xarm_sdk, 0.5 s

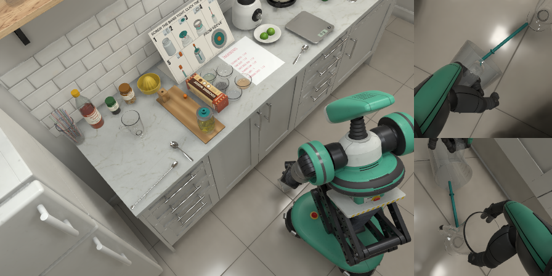R 399 -139 141, 0 0 -100, 64 77 0, 73, tips 15 4 124, 23 93 126, 6 92 125, -10 43 56, -22 42 50. L 343 102 125, -68 -8 -73, -73 12 67, 0, tips 34 -38 122, 20 -32 77, 7 -34 77, -9 -31 73, -20 -35 70. Base. Camera -364 695 2229, 52 -5 -85, -30 -95 -12
right.set_servo_cartesian([399.2, -139.1, 140.5, 179.9, 0.2, 140.0])
right.set_gripper_position(650)
right.move_thumb(15.0, 4.3, 124.1)
right.move_index(23.0, 93.5, 126.0)
right.move_middle(6.2, 92.0, 125.4)
right.move_ring(-10.0, 43.2, 55.7)
right.move_little(-22.0, 42.0, 50.4)
left.set_servo_cartesian([342.8, 102.2, 124.9, 137.6, -8.3, -91.9])
left.set_gripper_position(0)
left.move_thumb(34.4, -38.1, 121.9)
left.move_index(20.1, -32.2, 77.4)
left.move_middle(7.0, -33.9, 76.5)
left.move_ring(-9.3, -30.6, 73.2)
left.move_little(-20.4, -35.3, 70.1)
base.move(0.0, 0.0, 0.0)

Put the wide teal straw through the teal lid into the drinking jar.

right.set_servo_cartesian([406.5, -136.6, 141.4, 179.9, 0.2, 140.0])
right.set_gripper_position(520)
right.move_thumb(16.9, 39.3, 119.2)
right.move_index(22.0, 76.4, 127.0)
right.move_middle(6.3, 75.9, 123.4)
right.move_ring(-10.1, 43.4, 55.5)
right.move_little(-21.4, 41.6, 50.6)
left.set_servo_cartesian([343.1, 102.1, 125.1, 137.7, -8.1, -91.9])
left.move_thumb(32.4, -43.2, 121.4)
left.move_index(23.8, -26.7, 71.5)
left.move_middle(4.7, -34.5, 76.3)
left.move_ring(-9.4, -31.0, 72.7)
left.move_little(-22.2, -34.3, 75.2)
